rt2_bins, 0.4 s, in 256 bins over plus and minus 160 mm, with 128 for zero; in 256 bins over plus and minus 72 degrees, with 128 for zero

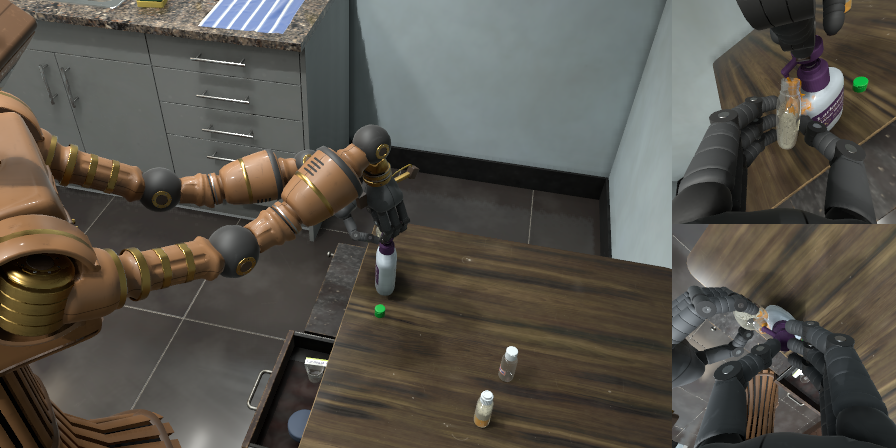R 760 -162 924, 15 -7 -99, 9 -99 8, 7, tips 0 -13 145, 23 11 147, 0 11 146, -23 11 147. L 789 -106 859, 41 -79 -47, -87 -19 -45, 19, tips 0 24 144, 23 -14 146, 0 -13 146, -23 -12 147. Camera 130 -1068 1931, 36 65 -67, 87 -50 -1

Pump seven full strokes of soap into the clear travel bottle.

0 128 128 127 128 128 128 244 128 128 128 128 128 128 128 128 128 128 128 128 128 128 128 128 128 128 246 128 128 128 128 128 128 128 128 128 128 128 128
